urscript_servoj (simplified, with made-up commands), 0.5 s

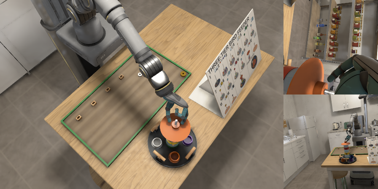R joints 8 38 -4 79 8 10 -60, 679 -133 250, 32 -56 -76, 87 49 0, 20, tips 12 17 104, 12 63 105, 6 37 54. Torso joints 558. Base. Camera 811 -401 1001, -35 32 -88, 76 65 -7
servoj([0.1341, 0.6649, -0.0729, 1.3819, 0.1396, 0.1803, -1.0527])
rq_move(191)
set_thumb([0.012, 0.017, 0.104])
set_index([0.012, 0.063, 0.105])
set_middle([0.006, 0.037, 0.054])
set_torso([0.558])
set_base([0.000, 0.000, 0.0000])

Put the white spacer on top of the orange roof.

servoj([0.3205, 0.5100, 0.1656, 1.5791, 0.1820, 0.1986, -1.1938])
rq_move(186)
set_thumb([0.012, 0.016, 0.104])
set_middle([0.006, 0.037, 0.062])
